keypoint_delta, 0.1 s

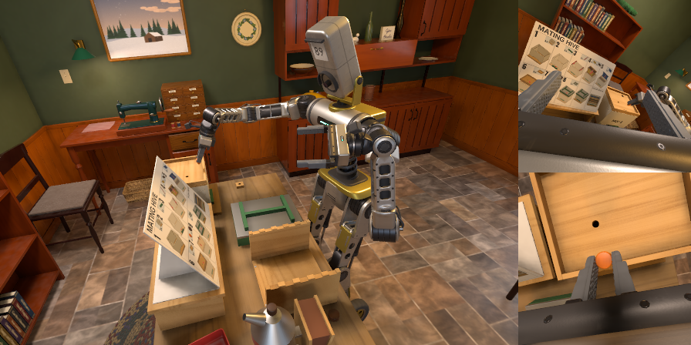R -303 573 1117, -40 91 -8, -20 1 98, 20. L 99 338 700, -99 7 15, 11 -39 91, 110. Base. Camera 826, -3 51 86, 100 5 0

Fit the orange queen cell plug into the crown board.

R461505486493500519501500480 L500500500500500500500500500 B500500500
